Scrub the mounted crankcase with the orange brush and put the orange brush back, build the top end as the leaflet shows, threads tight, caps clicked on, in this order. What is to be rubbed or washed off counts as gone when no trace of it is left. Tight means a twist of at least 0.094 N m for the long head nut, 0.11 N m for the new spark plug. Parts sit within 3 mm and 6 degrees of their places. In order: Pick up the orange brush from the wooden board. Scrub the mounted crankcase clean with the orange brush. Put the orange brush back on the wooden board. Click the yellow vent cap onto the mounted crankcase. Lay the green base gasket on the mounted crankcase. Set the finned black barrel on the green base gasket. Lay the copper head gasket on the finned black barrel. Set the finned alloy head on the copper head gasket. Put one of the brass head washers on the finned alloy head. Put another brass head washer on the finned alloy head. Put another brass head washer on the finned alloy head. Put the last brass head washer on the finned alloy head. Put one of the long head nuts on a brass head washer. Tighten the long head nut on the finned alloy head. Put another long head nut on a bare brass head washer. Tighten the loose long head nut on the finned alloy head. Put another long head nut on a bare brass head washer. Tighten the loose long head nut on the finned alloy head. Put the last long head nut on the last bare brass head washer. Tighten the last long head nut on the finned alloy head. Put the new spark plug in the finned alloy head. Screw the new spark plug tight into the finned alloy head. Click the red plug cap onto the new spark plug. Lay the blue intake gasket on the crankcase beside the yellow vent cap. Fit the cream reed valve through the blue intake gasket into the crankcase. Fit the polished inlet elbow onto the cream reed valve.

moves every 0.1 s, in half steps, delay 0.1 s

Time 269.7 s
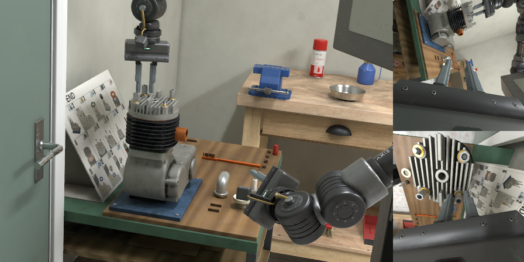C518 R475608661500600500402500478022e514515703 L537627568466509594547415525030e616573519

R501500502500382500500e499504503
R501500502500382500500
R500500500500380500500e500500500
R500498500500380500500e500502504
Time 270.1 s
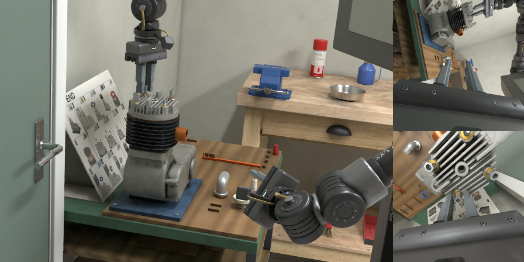C518 R475608662500600500447500415022e515515703 L537627568466509594547415525030e616573519

R500500500500380500500e500502504
R500500500500380500500e500500500
R500500500500380500500e500500500
R500500500500380500500e500502504
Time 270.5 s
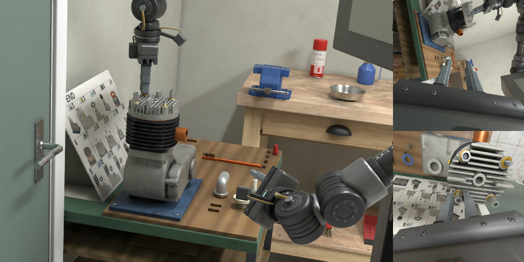C518 R475608661500600500535500406022e514515703 L537627568466509594547415525030e616573519

R500500500500380500500
R500500500500380500500e501498502
R500498500500380500500e499504503
R501500502500380500500
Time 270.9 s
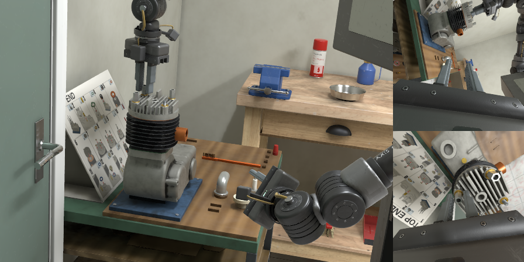C518 R475608661500600500587500451022e515514703 L537627568466509594547415525030e616573519

R500500500500378500500e501496502
R500500500500402500500
R502500499499446498500
hold
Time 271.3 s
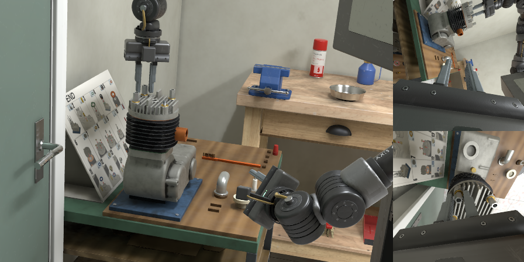C518 R475608661500600500595500530022e515514703 L537627568466509594547415525030e616573519

hold
R501500502500502500478
hold
hold
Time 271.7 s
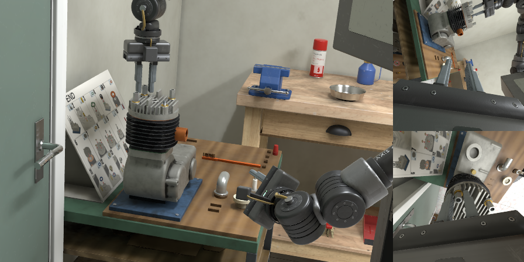C518 R475608661500600500595500532014e515514703 L537627568466509594547415525030e616573519

hold
R500498500500524500500
R500500500500566500500
R500500500500602500500
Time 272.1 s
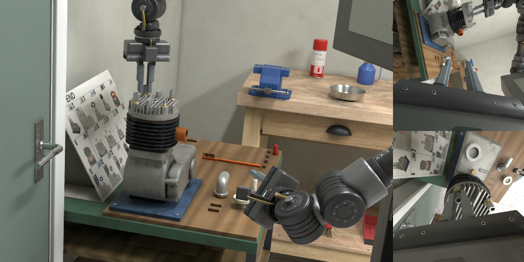C518 R475608661500600500596500528012e515514704 L537627568466509594547415525030e616573519

R500500500500620500500
R500500500500622500500
R500500500500620500500
R500500500500620500500e499508503
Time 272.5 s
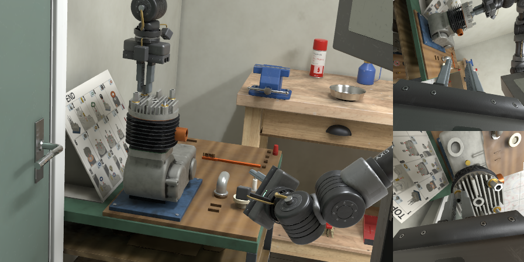C518 R475608661500600500585500448012e513520705 L537627568466509594547415525030e616573519

R500500500500620500500e500500500
R500500500500620500500e501494497
R500500500500620500500
R500500500500622500500e500500496
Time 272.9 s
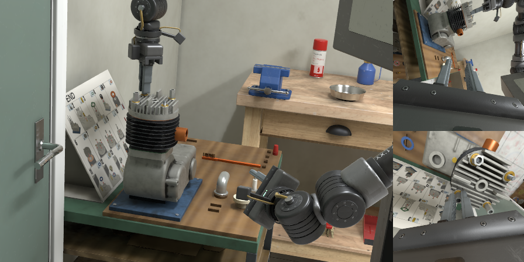C518 R475608661500600500532500405012e513520705 L537627568466509594547415525030e616573519

R501500502500620500500e500498500
R501500502500622500500e500498496
R501500502500622500500e500498500
R500500500500622500500e500500496
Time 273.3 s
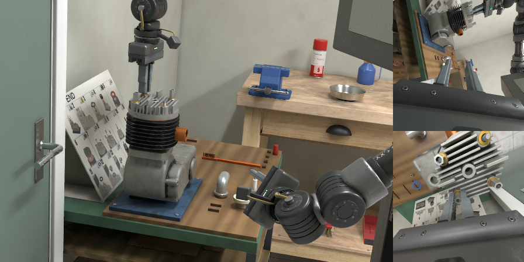C518 R475608662500600500444500417012e513520705 L537627568466509594547415525030e616573519

R500500500500622500500e500500496
R500500500500622500500e500502500
R500500500500620500500e500500500
R500500500500620500500e500500500
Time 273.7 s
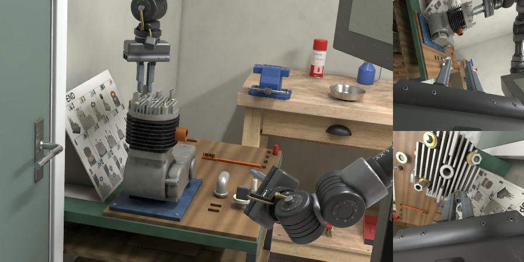C518 R475608662500600500404500474012e513520705 L537627568466509594547415525030e616573519

R500500500500620500500e500500500
R500500500500622500500e500502504
R500500500500622500500e500500504
R500500500500622500500e500500500
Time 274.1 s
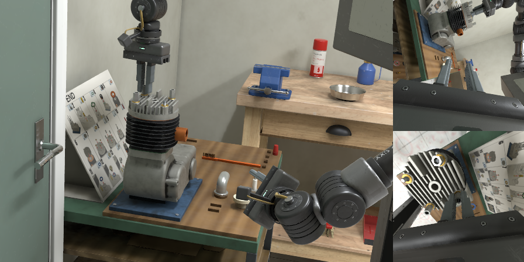C518 R475608662500600500420500560012e513520705 L537627568466509594547415525030e616573519

R500500500500620500500e500500504
R500500500500620500500
R500500500500622500500
R500500500500598500500
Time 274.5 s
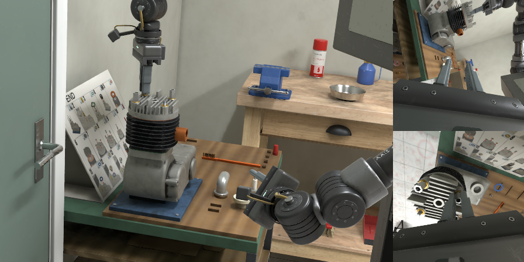C518 R475608661500600500477500597012e513521705 L537627568466509594547415525030e616573519

R500500500500556500500
hold
hold
hold
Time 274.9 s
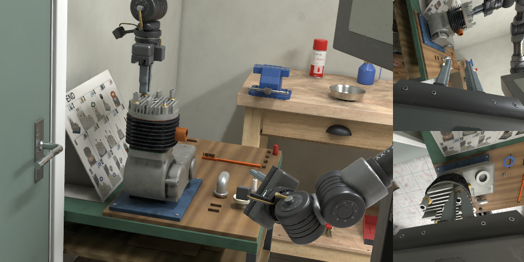C518 R475608661500600500522500598012e513524706 L537627568466509594547415525030e616573519

R500500500500498500510
hold
hold
hold
hold
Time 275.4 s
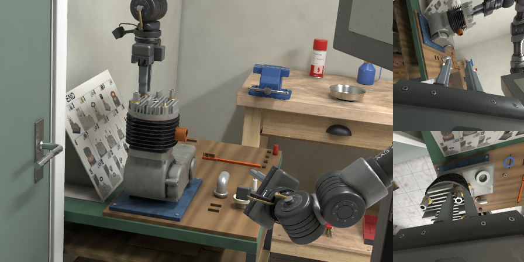C518 R475608661500600500521500598022e513524706 L537627568466509594547415525030e616573519

hold
R500498500500478500500
R500498500500438500500
R500500500498402501500e502478499
R503500501500388500500
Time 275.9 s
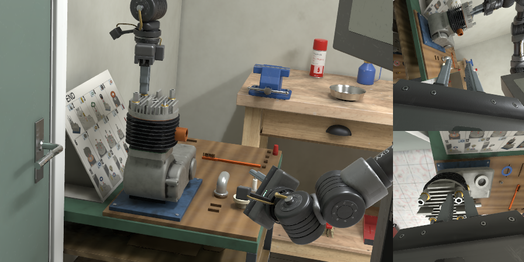C518 R475608661500600500487500599022e513522705 L537627568466509594547415525030e616573519

R501498502500386500500
R503498501500388500500
R500498500500386500500e505472496
R500500500500386500500
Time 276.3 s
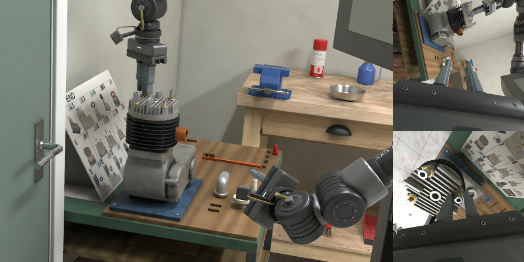C518 R475608661500600500429500570022e514519705 L537627568466509594547415525030e616573519

R498500501500386500500
R500500500500386500500e502492499
R500498500500386500500e500500500
R500500500500388500500e499504503
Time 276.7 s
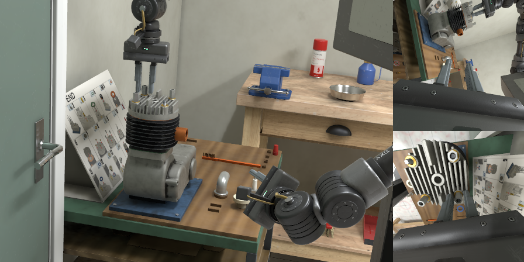C518 R475608661500600500400500501022e515515704 L537627568466509594547415525030e616573519

R501500502500388500500
R501500502500386500500e500500500
R500498500500386500500e500502500
R500500500500386500500
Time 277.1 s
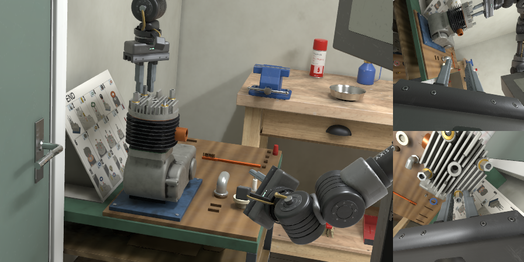C518 R475608661500600500434500425022e514515704 L537627568466509594547415525030e616573519

R500498500500386500500e500500500
R500498500500384500500e499504503
R501500502500388500500
R501500502500386500500e501496502
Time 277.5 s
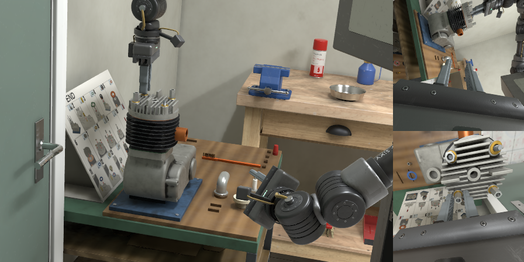C518 R475608661500600500494500400022e514515704 L537627568466509594547415525030e616573519

R500500500500388500500e501498502
R499500498500388500500e500502500
R500500500500410500500e499504503
R500500500500448500500
